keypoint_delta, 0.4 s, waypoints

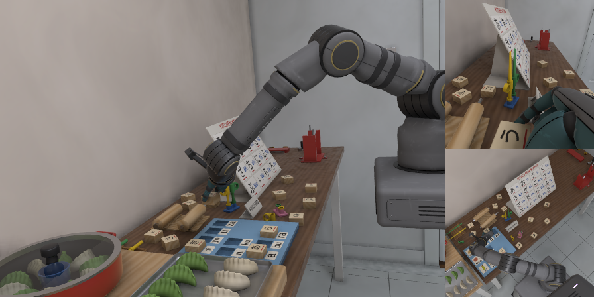R -60 284 916, -53 75 41, 61 0 79, 22, tips 12 15 104, 13 61 105, 5 38 53. Base. Camera 404, -2 18 98, 99 10 0

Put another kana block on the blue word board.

R500529502505501505485501483t501513498i501488498m500500501 B500500500
